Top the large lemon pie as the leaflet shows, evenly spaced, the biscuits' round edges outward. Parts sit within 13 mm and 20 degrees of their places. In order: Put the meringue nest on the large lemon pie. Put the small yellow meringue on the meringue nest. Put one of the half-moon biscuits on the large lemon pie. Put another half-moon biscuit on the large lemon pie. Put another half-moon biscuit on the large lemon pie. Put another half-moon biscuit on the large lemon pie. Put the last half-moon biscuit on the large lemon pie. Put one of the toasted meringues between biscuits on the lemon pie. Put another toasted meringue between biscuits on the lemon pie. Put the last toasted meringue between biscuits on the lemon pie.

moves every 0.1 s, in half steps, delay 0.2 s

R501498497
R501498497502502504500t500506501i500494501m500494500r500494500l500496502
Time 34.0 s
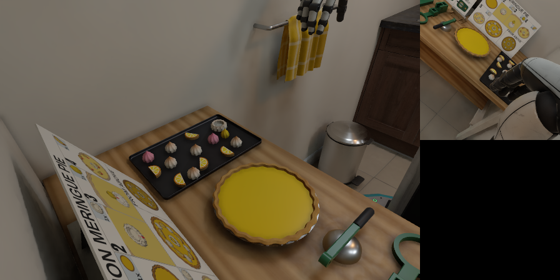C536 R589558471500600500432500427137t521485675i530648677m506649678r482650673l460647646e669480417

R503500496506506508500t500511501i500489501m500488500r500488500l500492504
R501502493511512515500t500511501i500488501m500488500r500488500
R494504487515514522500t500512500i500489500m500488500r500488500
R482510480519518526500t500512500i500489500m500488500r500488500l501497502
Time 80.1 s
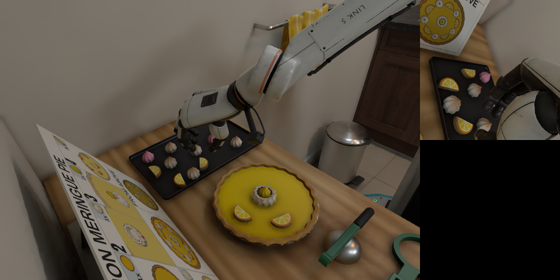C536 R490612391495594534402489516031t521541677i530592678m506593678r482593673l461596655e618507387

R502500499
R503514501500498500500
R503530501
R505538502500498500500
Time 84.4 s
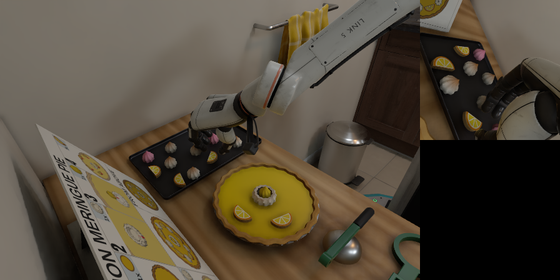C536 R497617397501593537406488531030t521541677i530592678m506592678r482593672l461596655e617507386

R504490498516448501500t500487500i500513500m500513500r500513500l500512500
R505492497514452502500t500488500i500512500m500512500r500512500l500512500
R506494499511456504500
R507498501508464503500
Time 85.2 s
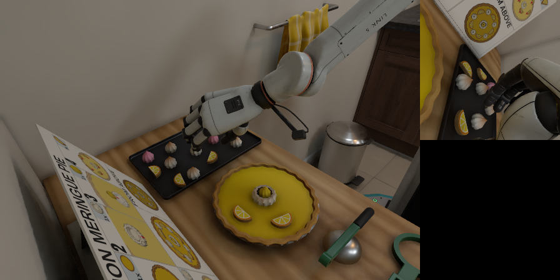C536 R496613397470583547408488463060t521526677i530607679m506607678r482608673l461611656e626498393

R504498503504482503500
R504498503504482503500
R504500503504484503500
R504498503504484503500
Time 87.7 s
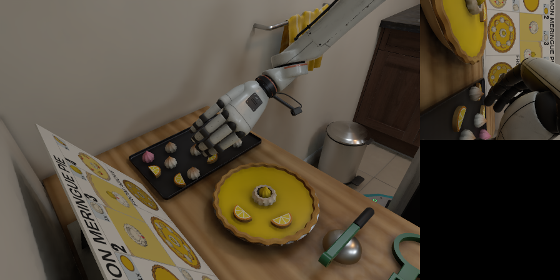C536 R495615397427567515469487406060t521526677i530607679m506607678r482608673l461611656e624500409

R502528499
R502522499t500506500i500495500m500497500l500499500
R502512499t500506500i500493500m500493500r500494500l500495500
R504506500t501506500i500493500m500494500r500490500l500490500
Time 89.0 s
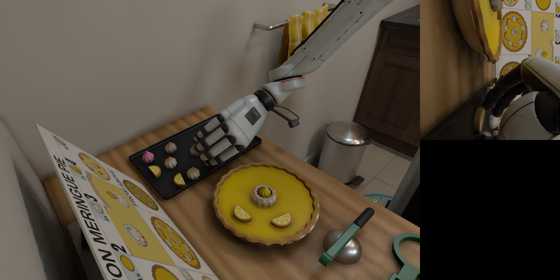C536 R494623397427567515469487406042t519534676i530597678m506596677r482591673l461594655e619505409

R511466495500490500500
R520454491500478500500
R532454487500466500500t500506499
R540462481500454500500
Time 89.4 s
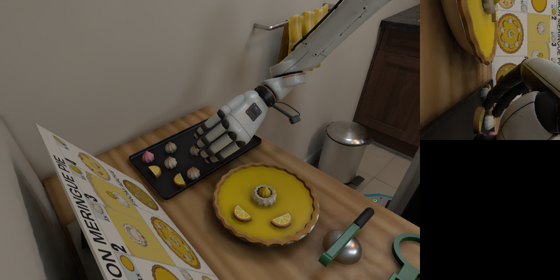C536 R495619396427567513471487405041t520534676i530597678m506596677r482590673l461594655e621503409

R542470478500448500500
R544478477499446498500
R545482474499444498500
R543484475501444497500
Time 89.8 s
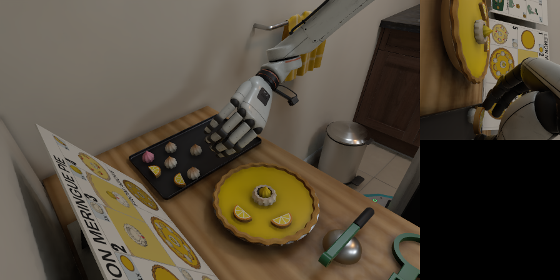C536 R503610391426566490502487401041t519534676i530597678m506595677r482590673l461594655e623501413

R541488474501444497500
R541490474499444498500
R540492472499446498500
R539492470499444498500
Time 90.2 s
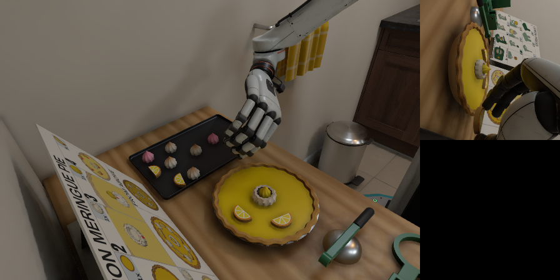C536 R512607383436567461542488410041t519534676i530597678m506595677r482590673l461594655e619506416

R540494468500444500500
R539498470500446500500
R535502472501452497500
R528508475501458497500
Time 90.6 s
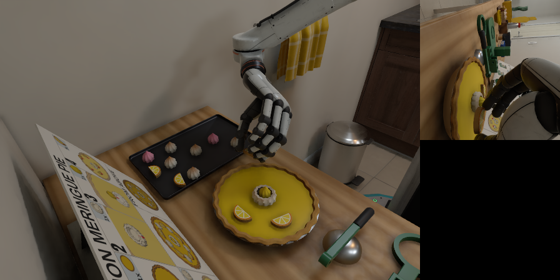C536 R522605376457566439575487435041t519534676i530597678m506595677r482590673l461594655e612515415

R521512479500468500500
R515512486500478500500
R510506493
R505502497
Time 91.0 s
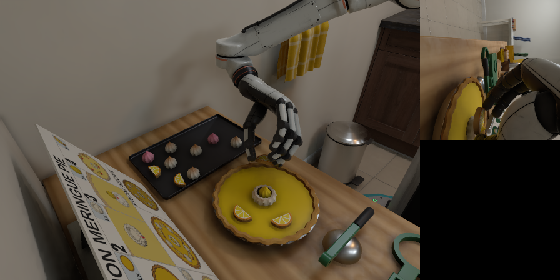C536 R529607371478567429591487460041t519534676i530597678m506595677r482590673l461594655e605523412

Rt500505499i500495499
Rt500504500
hold
hold
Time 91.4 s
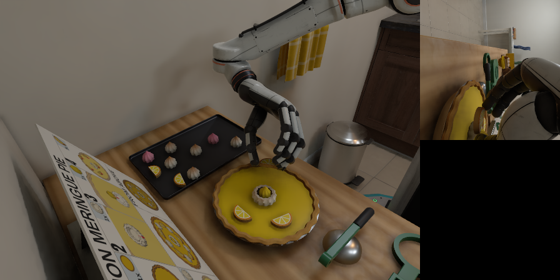C536 R530608370482567428593487465041t519534676i530597678m506595677r482590673l461594655e604525411

hold
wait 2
R504508498500498500500
R504520498
R504526498
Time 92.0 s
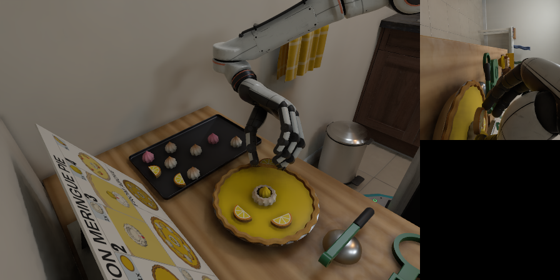C536 R530608370482567428593487465042t519534677i530597678m506595677r482590673l461594655e604526411

R504524500
R504518500
R503512501t501504499i500496499
R502506499500498500500t500501500i500499500
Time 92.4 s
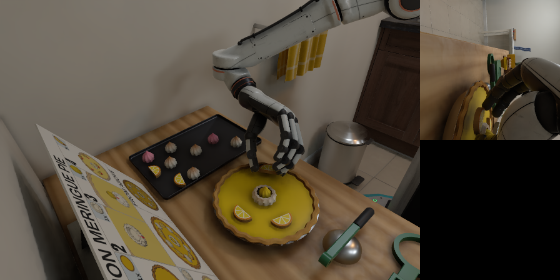C536 R530613370483567428593487465042t519534677i530597678m506595677r482590673l461594655e603528411

R502502499t500499500i500501500
R502500499t500499500i500502500m500502500r500502500l500502500
Rt500498500i500502500m500503500r500503500l500503500
Rt500497500i500502500m500504500r500504500l500503500
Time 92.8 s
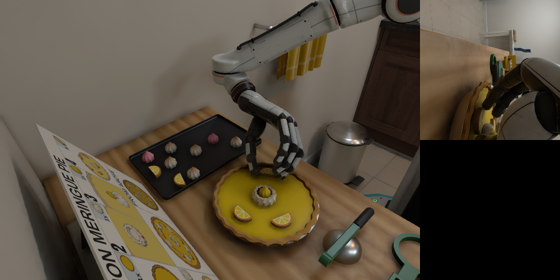C536 R530615370483567427593487466043t519533677i530598679m506595677r482590673l461594655e602530411

Rt501495500i500505500m500506500r500508500l500508500
Rt502497500r500511500l500511500
Rr500509500
hold
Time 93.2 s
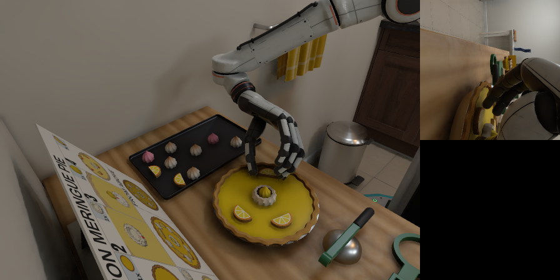C536 R530615370483567427593487466050t519530677i530601679m506600677r482596673l461598655e602530411

R503492501t502501500
R503480501m500501501
R493468503501508502500
R477460509501518502500t500502499i499497499m500499500r500499500l500499500
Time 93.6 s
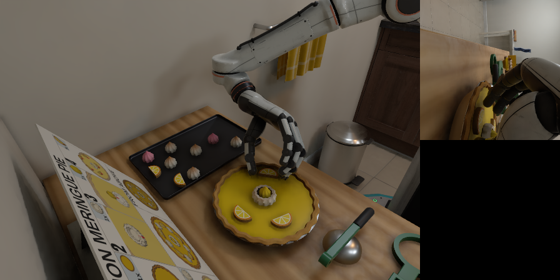C536 R530615370483567427593487466054t520528677i530604679m506603677r482604673l461607655e602529411

R458462518501532502500t500506500i499493500m500494500r500495500l500494500
R441470524502544504500t500505500i500494500
R431478526503550505500i500495500m500495500r500495500l500494500
R426484526504554505500t500504500i500497500m500496500r500495500
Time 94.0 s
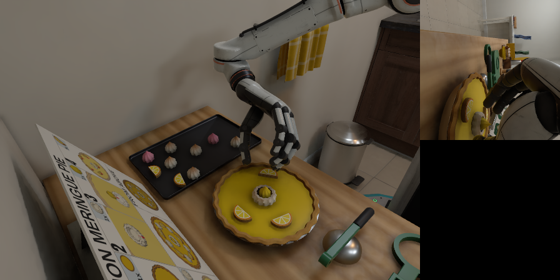C536 R522607373470567433586488450046t522533677i530599678m506600678r482601673l461603655e606523414

R422488526504556505500t500505499i500496499m500498499
R421490524504556505500t500501500i500499500m500498500r500498500
R421494524506556504500t500503499i500497499m500498499
R420494523506556504500t500508498i500495499m500497499
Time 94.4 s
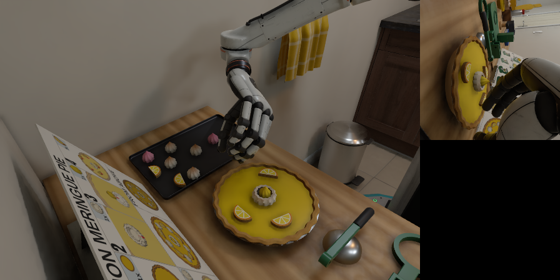C536 R506605378448568449564491423037t522537676i530595678m506596678r482596673l461599655e608519415

R420496523506556504500t499500500i500501500m500501500
R417498522506558504500m500501501
R417500522506556504500
R417502522506554504500
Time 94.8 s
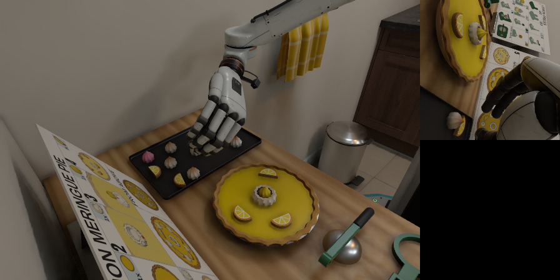C536 R485605386431570481522495403032t521541676i530593677m506595677r482596673l461599655e611515412

R416502520505556502500
R414504519507556501500
R424506516505548502500
R435508513504542503500
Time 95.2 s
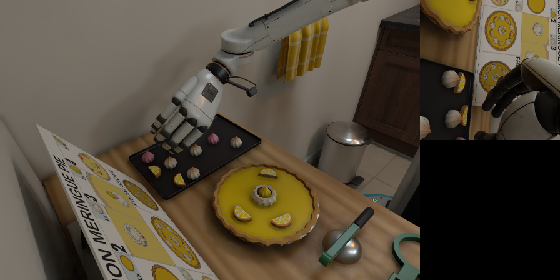C536 R468607392430571509486499401036t521538676i530595678m506595678r482596673l461599655e609517409

R452508510504530503500
R468508502504520503500
R485506501502510504500
R495502498
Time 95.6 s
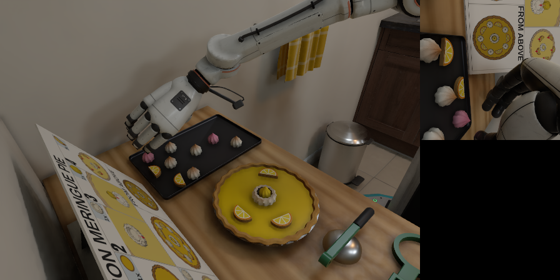C536 R454610397438572532457503410036t521538676i530595678m506595678r482596673l461599655e603526404

hold
hold
hold
hold
